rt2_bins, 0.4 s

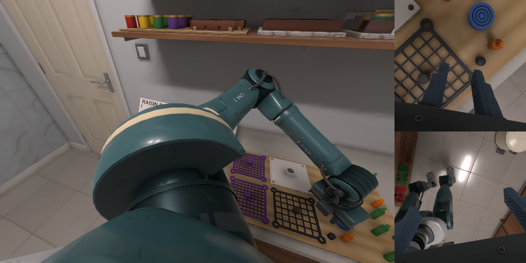R 284 -305 477, 0 0 -100, 0 -100 0, 110. L 487 197 101, 34 2 -94, 7 -100 0, 31. Base. Head 77 38. Camera 49 84 584, 18 77 -62, 97 -22 0

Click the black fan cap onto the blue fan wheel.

0 128 128 128 128 128 128 0 133 102 125 129 128 112 183 128 128 128 128 128
